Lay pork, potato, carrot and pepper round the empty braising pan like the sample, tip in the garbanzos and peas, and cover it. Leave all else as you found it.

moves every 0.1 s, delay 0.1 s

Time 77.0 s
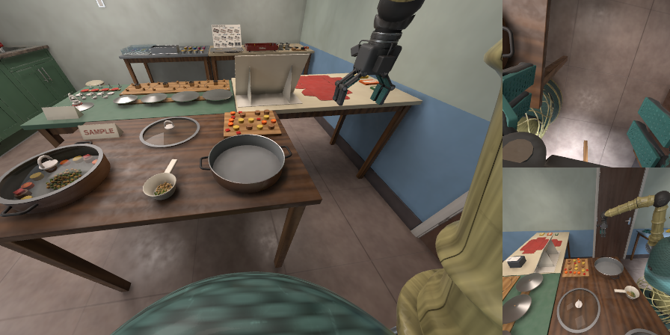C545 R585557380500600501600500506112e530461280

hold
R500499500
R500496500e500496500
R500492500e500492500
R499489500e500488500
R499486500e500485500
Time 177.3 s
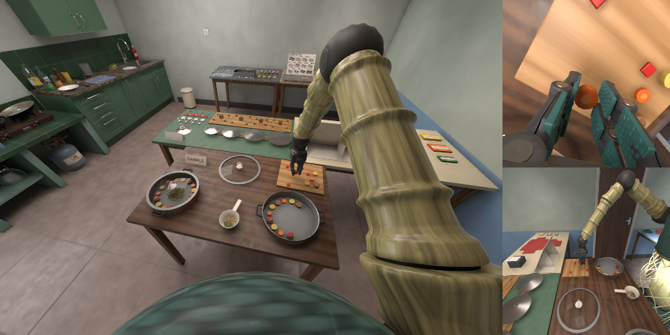C545 R568677422508600502599492508025e554522352

R503499446499486497500
R503500446499486497500
R502500446499486497500
R502500447499486497500
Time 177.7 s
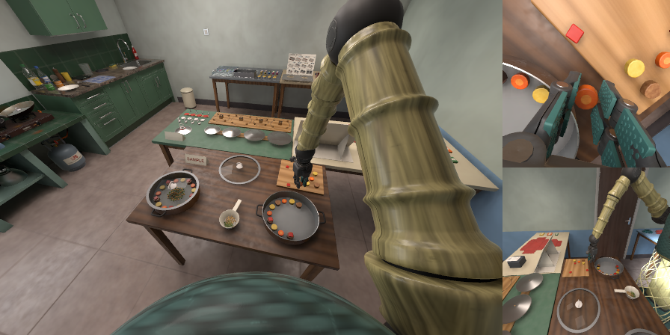C545 R569677398512599504595488529025e552511346

R503502448499487497500
R503511456499489497500
R503522466499491498500
R504533481499495499500
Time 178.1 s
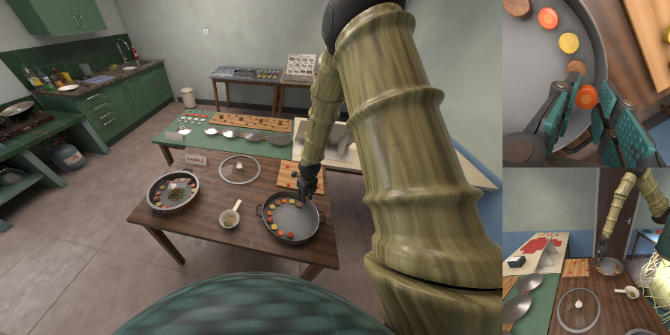C545 R571679377515599507587483547025e547507343

R504538493
R504532499500499500500
R503521501
R502510501
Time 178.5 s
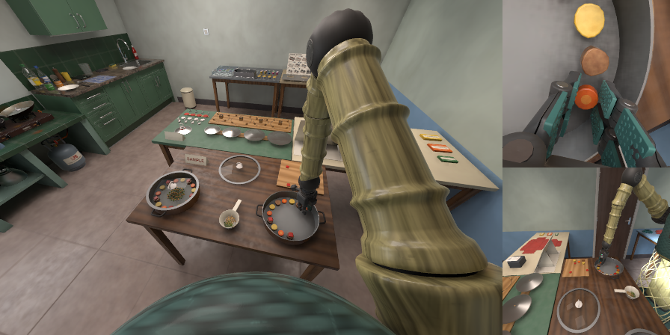C545 R573694371516599507584483552025e545519350

hold
hold
R499499500500500500506
hold
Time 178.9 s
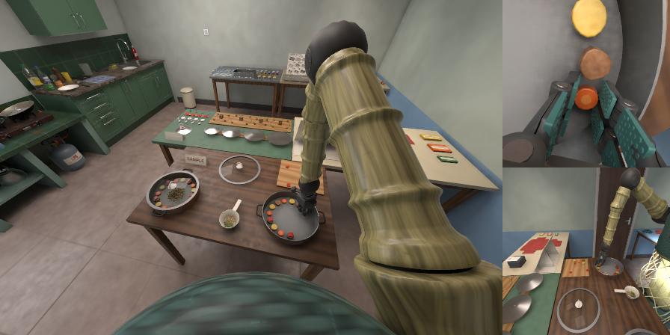C545 R573697372516599507584483552025e545522351

hold
hold
R500498500
R500487500
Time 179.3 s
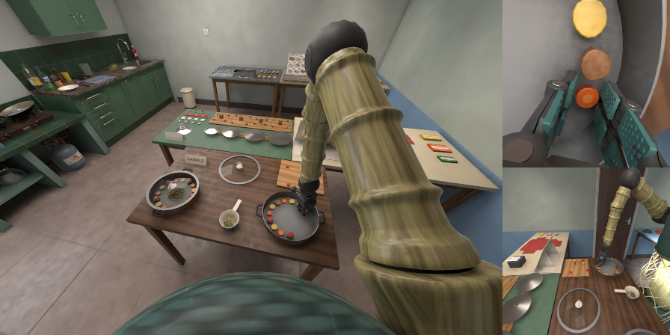C545 R573696372516599507584483552031e545522351

R499474499
R497465501
R497464506
R502475518498498502500
